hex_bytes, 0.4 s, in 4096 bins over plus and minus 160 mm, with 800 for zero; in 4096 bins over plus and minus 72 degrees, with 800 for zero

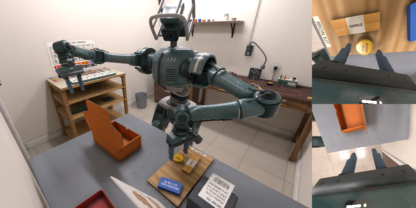R -407 280 743, 20 96 -17, -64 0 -77, 44. L 99 509 523, -1 100 0, -87 -1 -50, 70. Base. Camera 551, 0 44 90, 100 0 0

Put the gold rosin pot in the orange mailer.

8008008008008008009A38017FA8938008008005E0800800800
